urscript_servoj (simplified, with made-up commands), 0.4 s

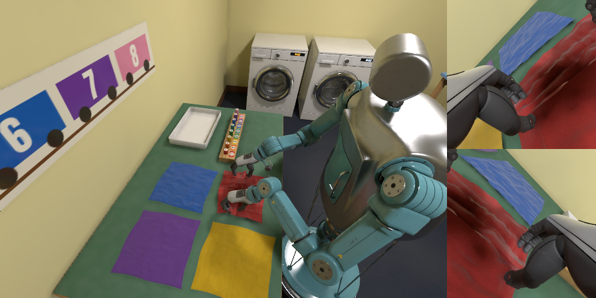R joints 29 16 -45 107 -3 -82 48, 493 -89 17, 6 0 -100, 100 0 6, 46, tips 15 15 124, 21 76 126, 4 75 125. L joints 27 17 -42 109 -3 -81 46, 493 105 16, 6 0 -100, -100 -1 -6, 32, tips 16 -27 123, 21 -73 125, 4 -75 124. Torso joints 288. Base. Camera 434 641 818, 15 -74 -66, -98 -20 1
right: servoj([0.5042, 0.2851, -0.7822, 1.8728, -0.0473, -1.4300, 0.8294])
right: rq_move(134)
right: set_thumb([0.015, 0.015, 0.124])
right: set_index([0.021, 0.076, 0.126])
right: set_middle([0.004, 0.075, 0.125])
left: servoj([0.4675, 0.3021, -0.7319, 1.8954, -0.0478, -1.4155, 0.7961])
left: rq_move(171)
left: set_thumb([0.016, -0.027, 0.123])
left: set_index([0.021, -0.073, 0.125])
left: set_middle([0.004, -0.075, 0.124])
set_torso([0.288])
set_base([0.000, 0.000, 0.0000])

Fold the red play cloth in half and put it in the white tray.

right: servoj([0.5068, 0.2814, -0.7792, 1.8728, -0.0289, -1.4568, 0.8197])
right: rq_move(165)
right: set_thumb([0.015, 0.021, 0.124])
right: set_index([0.021, 0.069, 0.126])
right: set_middle([0.004, 0.068, 0.125])
left: servoj([0.4710, 0.2952, -0.7286, 1.8919, -0.0258, -1.4439, 0.7859])
left: rq_move(214)
left: set_thumb([0.016, -0.035, 0.122])
left: set_index([0.021, -0.064, 0.124])
left: set_middle([0.004, -0.067, 0.124])
set_base([0.000, 0.000, 0.0001])
